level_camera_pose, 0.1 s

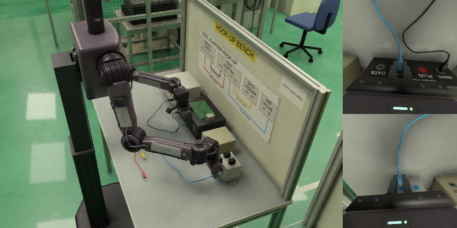R 209 1179 1045, 20 98 8, -36 -1 93, 13. L 92 1178 1428, 18 98 8, -36 -1 93, 13. Base. Camera 1237, 0 61 79, 100 0 0
R552795511520598508464499593013 L523794607518598508464499593013 B500500500

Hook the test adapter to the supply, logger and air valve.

R553795512520598508464499593000 L524795607519598508464500593000
